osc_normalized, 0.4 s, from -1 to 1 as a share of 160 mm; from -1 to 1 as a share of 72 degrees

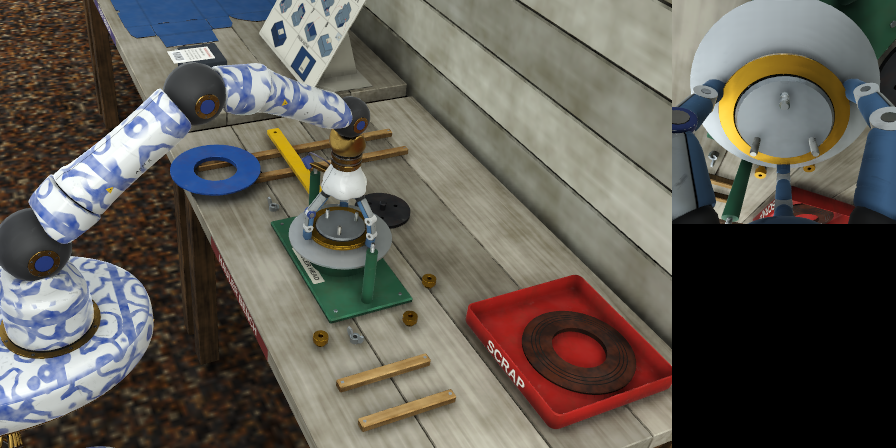R 631 106 96, 0 0 -100, 100 2 0, 126, tips 0 -71 147, 62 35 147, -61 35 147. Base. Camera 81 -1032 1063, 34 72 -61, 92 -39 6

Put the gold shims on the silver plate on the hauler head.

[-0.001, 0.002, -0.013, 0.000, 0.000, 0.007, -0.59, 0.000, -0.099, -0.011, 0.139, 0.085, -0.006, -0.139, 0.090, -0.012, 0.000, 0.000, 0.000]
